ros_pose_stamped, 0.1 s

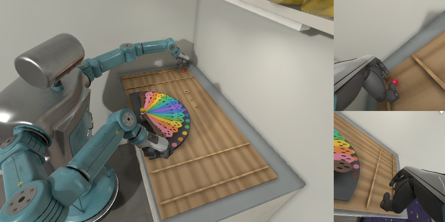R 559 -169 124, 0 0 -100, 100 0 0, 13, tips 17 27 107, 17 67 108, 6 43 74. L 657 654 32, -1 0 -100, -87 -50 0, 18, tips 17 -24 106, 17 -70 107, 7 -43 74. Base. Camera 615 -570 719, -5 74 -67, 100 7 1
right_pose: {position: {x: 0.5589, y: -0.1693, z: 0.1236}, orientation: {x: 0.707, y: 0.707, z: -0.002, w: 0.001}}
right_gripper: {position: 0.0128}
right_thumb: {thumb_x: 0.0174, thumb_y: 0.0272, thumb_z: 0.1067}
right_index: {index_x: 0.0173, index_y: 0.0665, index_z: 0.1077}
right_middle: {middle_x: 0.0063, middle_y: 0.0435, middle_z: 0.0738}
left_pose: {position: {x: 0.6573, y: 0.6540, z: 0.0320}, orientation: {x: -0.865, y: 0.501, z: 0.003, w: 0.000}}
left_gripper: {position: 0.0180}
left_thumb: {thumb_x: 0.0168, thumb_y: -0.0235, thumb_z: 0.1061}
left_index: {index_x: 0.0172, index_y: -0.0698, index_z: 0.1072}
left_middle: {middle_x: 0.0066, middle_y: -0.0432, middle_z: 0.0743}
base: {forward: 0.0000, left: 0.0000, turn_left: 0.000}

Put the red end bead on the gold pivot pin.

right_thumb: {thumb_x: 0.0170, thumb_y: 0.0274, thumb_z: 0.1067}
right_index: {index_x: 0.0169, index_y: 0.0668, index_z: 0.1080}
right_middle: {middle_x: 0.0063, middle_y: 0.0435, middle_z: 0.0740}
left_pose: {position: {x: 0.6568, y: 0.6549, z: 0.0213}, orientation: {x: -0.865, y: 0.501, z: 0.003, w: 0.000}}
left_gripper: {position: 0.0182}
left_thumb: {thumb_x: 0.0169, thumb_y: -0.0233, thumb_z: 0.1061}
left_index: {index_x: 0.0171, index_y: -0.0691, index_z: 0.1074}
left_middle: {middle_x: 0.0067, middle_y: -0.0432, middle_z: 0.0744}
base: {forward: 0.0000, left: 0.0002, turn_left: 0.000}
